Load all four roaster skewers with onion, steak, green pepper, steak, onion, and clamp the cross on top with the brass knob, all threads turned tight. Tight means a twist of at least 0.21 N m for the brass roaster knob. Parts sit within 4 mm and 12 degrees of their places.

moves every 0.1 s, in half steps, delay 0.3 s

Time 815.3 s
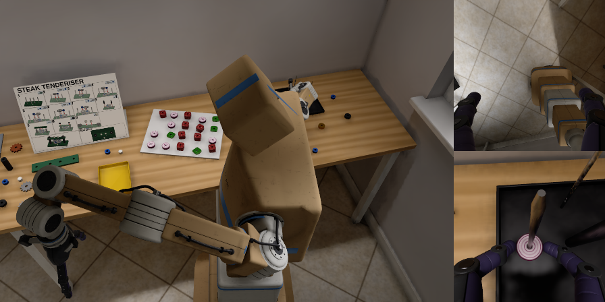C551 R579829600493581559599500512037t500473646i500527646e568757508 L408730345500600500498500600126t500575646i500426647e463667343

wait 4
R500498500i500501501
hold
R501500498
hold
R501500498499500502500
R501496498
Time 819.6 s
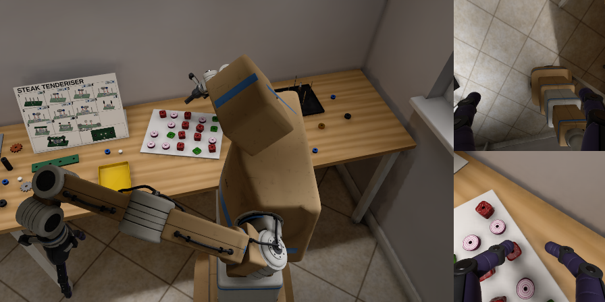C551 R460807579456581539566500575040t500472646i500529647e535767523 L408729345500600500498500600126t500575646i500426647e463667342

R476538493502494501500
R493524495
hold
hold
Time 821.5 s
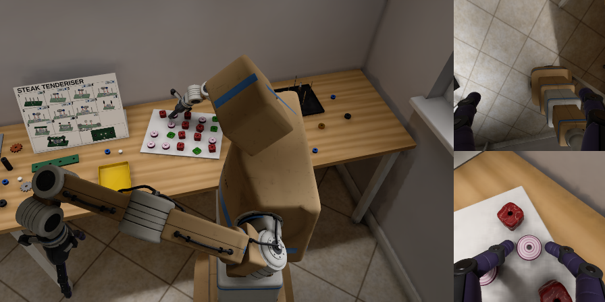C551 R441828575452581533556500583040t500472646i500529647e525768523 L408729345500600500498500600126t500575646i500426647e463667342

Rt500504501i500495500
hold
R501498498t500505500i500494500
Rt500506500i500494500
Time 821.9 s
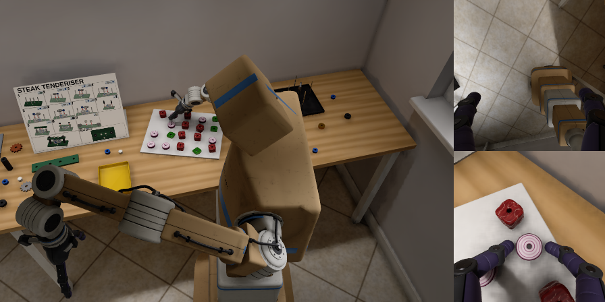C551 R441828575451581533556500583040t500472646i500528647e525768523 L408729345500600500498500600126t500575646i500426647e463667342

Rt500503499i500496499
Rt500506498i500490497
Rt500509497i500485495
Rt500510497i500484495
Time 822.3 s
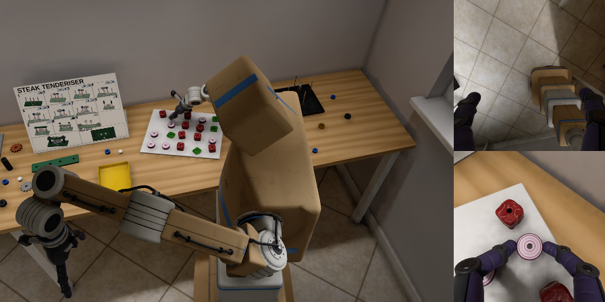C551 R441828575451581533556500583032t500476647i500525647e525768523 L408729345500600500498500600126t500575646i500426647e463667342

Rt500511497
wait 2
R503474500
R503448500
R504420498t500509497i500486496
R514408498500502500500t500510497i500485495e495490514
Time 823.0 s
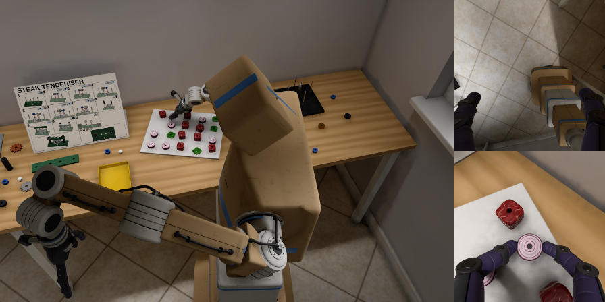C551 R441827575451581533556500583029t500477646i500523646e525768523 L408729345500600500498500600126t500575646i500426647e463667342

R545420502500508500500e510492510
R577438505500516500500e530496499
R599464505498520499500
R606482508498520499500
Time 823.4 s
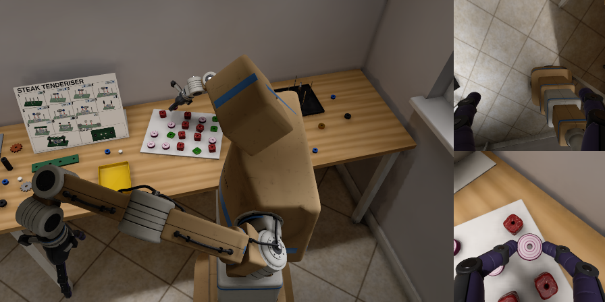C551 R443812575452581534557500582029t500477646i500523646e526767524 L408729345500600500498500600126t500575646i500426647e463666342

R611492509498522499500
R610496506500522500500
R610496506500522500500
R612496507500522500500
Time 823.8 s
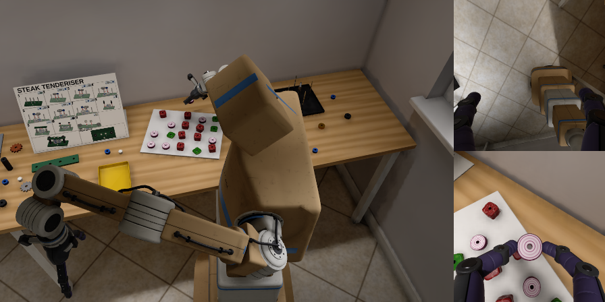C551 R467805578458581541570500572029t500477646i500523646e539768520 L408729345500600500498500600126t500575646i500426647e463666342

R609498508500522500500e567482471
R609498508498522499500e573472476
R609494508500522500500t500507498i500489497e563476469
R607492507501520498500t500504499i500493498e549484461
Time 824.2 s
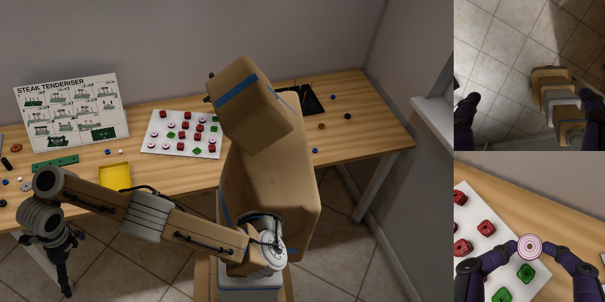C551 R491805579465581547581501559029t500477646i500523646e553766511 L408730345500600500498500600126t500575646i500426647e463667343

R610490506501520498500
R607488507500522500500
R609486508500522500500
R609484508500522500500
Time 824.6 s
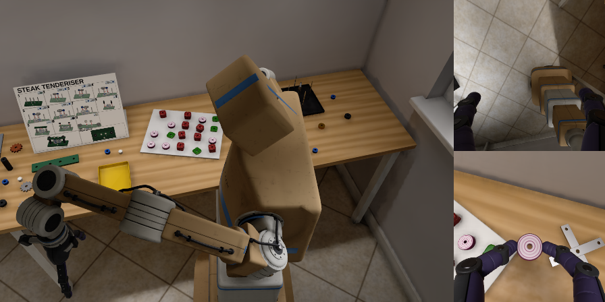C551 R512804581472581552588500548030t500476646i500524647e563763506 L408729345500600500498500600126t500575646i500426647e463667343

R607482507501522498500
R607480507501522498500e522484479
R606480508500520500500e519484484
R607480507500520500500t500506498i500492498e521480488
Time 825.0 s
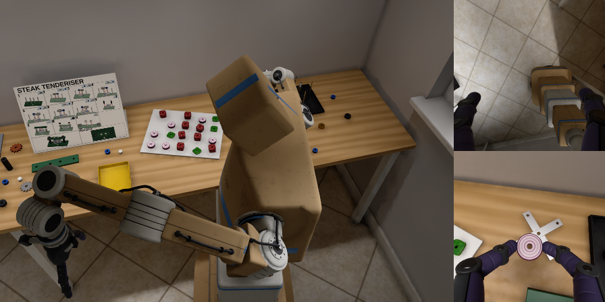C551 R535802583480581555594501533031t500476646i500524647e571758499 L408730345500600500498500600126t500575646i500426647e463667343

R609482508501522498500t500505498i500493498
R609486508501522498500
R609488508501522498500i500492498
R609490508500522500500t500506498i500490497e508486503
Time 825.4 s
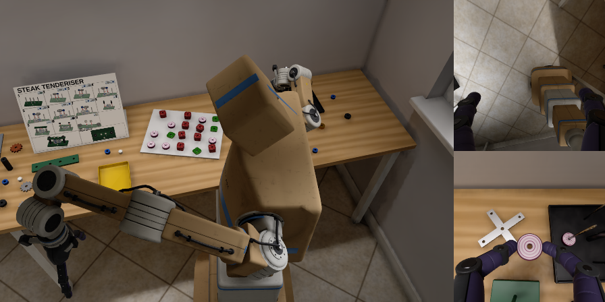C551 R561798586490581558599501516031t500476646i500524647e577753494 L408730345500600500498500600126t500575646i500426647e463667343

R606494508500522500500t500507498i500489497e498498513
R597498507501520498500t500508498i500487496e500496514
R578500503501516498500t500509498i500486496e501496513
R559498502500512497500t500510497i500484495e496498512
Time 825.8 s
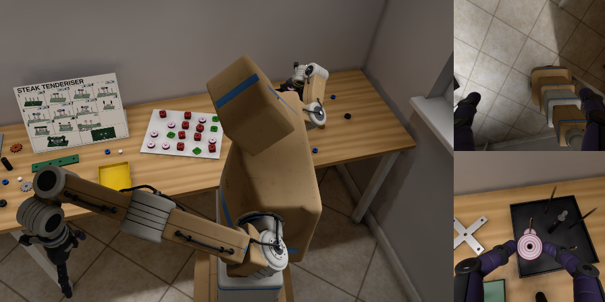C551 R585796588499581559600501500030t500477646i500524646e580749495 L408730345500600500498500600126t500575646i500426647e463667343

R532498500e496502509
R510498500500504500500t500510497i500485495
R501498498t500509497i500487496
Rt500505499i500492498
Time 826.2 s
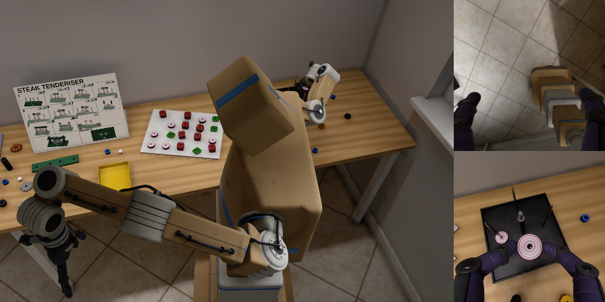C551 R598796589505581558600500492030t500477646i500523646e580748498 L408729345500600500498500600126t500575646i500426647e463667343

R501498498501500498500t500504499i500493498
hold
R500498497
R498500499
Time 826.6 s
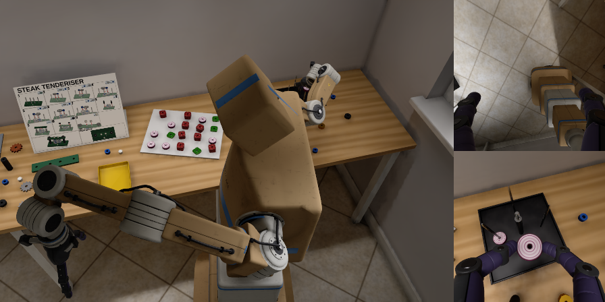C551 R598796589505581559600500491030t500476646i500523647e579749498 L408730345500600500498500600126t500575646i500426647e463667343

R498506499
R500512497
R502516497
R501522498
